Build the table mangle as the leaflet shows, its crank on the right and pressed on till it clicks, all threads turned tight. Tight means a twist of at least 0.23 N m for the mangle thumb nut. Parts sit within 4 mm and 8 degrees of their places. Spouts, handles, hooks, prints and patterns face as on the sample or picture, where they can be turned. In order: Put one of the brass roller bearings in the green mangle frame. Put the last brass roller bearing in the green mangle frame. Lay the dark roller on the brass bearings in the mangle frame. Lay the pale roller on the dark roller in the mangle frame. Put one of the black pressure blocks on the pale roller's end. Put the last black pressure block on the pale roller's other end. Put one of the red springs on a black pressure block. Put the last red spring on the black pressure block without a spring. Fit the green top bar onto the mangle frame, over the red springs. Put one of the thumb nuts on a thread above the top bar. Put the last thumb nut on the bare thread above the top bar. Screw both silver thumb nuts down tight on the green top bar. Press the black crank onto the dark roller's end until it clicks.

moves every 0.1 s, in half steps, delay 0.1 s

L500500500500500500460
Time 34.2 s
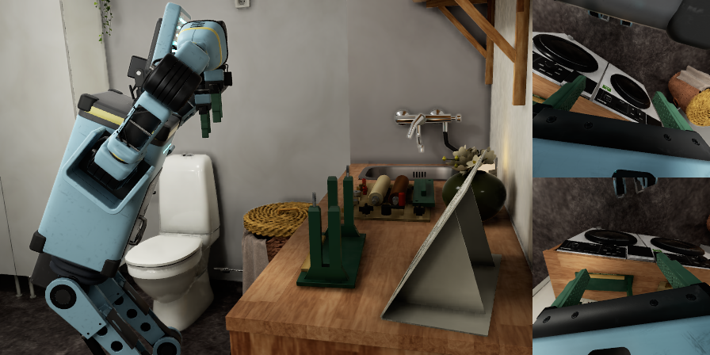C512 R466536607501600500494500600110e451508536 L451554675501600500495500600110e451516751

R501500498500504500500 L504502500499496502460
R503502492499510502500 L511506500499492502462
R507506486500518504500 L522512498500482506500
R510508478501528509500 L534520495498472510500
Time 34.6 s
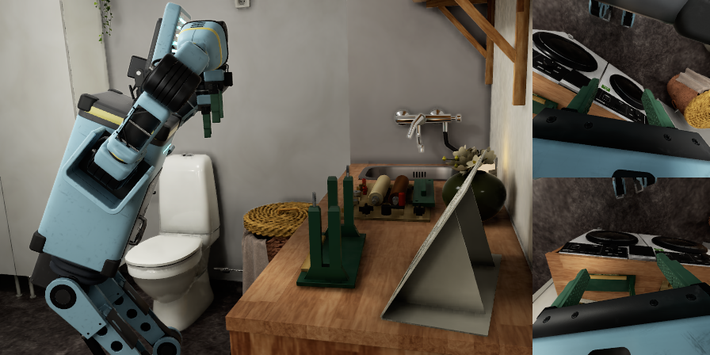C512 R467536606500600500499500600110e451509536 L452555675500600500490500600064e451516751

R512508473501536509500 L543524494498468512500
R512508473501538509500 L544524495498466512500
R512510473501538509500 L544524495496464511500e508514503
R512510473503538510500e499524478 L545524493494464511500
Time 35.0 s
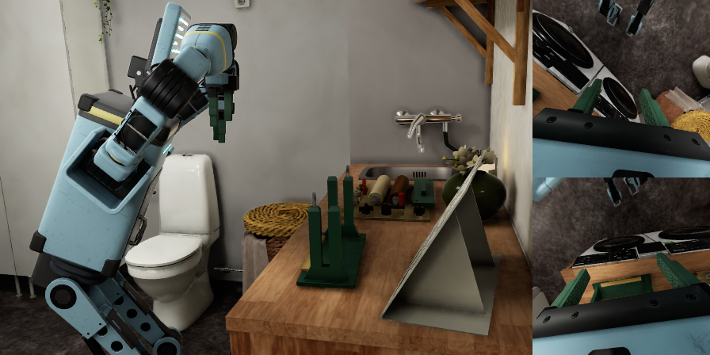C512 R469538600493600502526500597110e450511532 L461560674490599497466500594062e454520751

R512508473504538508500 L543522493494464511500
R512510473504538508500 L545524493494464511500
R512508474504536508500 L545522493493466508500
R513508475504536508500 L545524493493464508500
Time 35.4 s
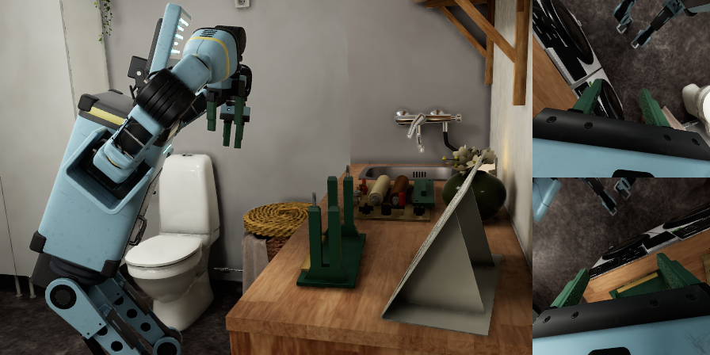C512 R472540594488599508552500585110e449516527 L471565673484598488441500581062e456524751

R514508473506538507500 L547524494490464509500
R514510473506538507500 L548524492490464509500e504516506
R513510475506538507500 L548524492491464507500
R513508475506538507500e492530476 L548522492489466507500
